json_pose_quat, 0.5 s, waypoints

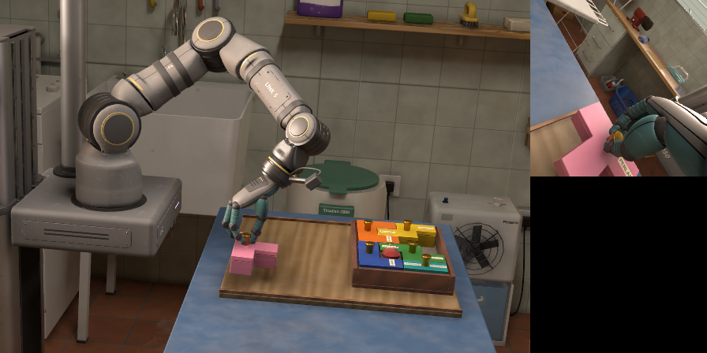R 357 -175 87, 0 0 -100, -94 -35 0, 6, tips 12 30 105, 18 48 102, 2 48 101. Base. Camera 495 -1647 657, -7 95 -29, 99 9 6
{"arm": {"position": [0.357, -0.175, 0.087], "rotation": [0.000, -0.821, 0.571, 0.001], "gripper": 0.006, "thumb": [0.012, 0.030, 0.105], "index": [0.018, 0.048, 0.102], "middle": [0.002, 0.048, 0.101]}, "base": [0.000, 0.000, 0.000]}

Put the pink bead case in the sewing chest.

{"arm": {"position": [0.411, -0.149, 0.132], "rotation": [0.004, -0.937, 0.351, -0.002], "gripper": 0.000, "thumb": [0.011, 0.043, 0.101], "index": [0.017, 0.042, 0.100], "middle": [0.003, 0.041, 0.097]}}
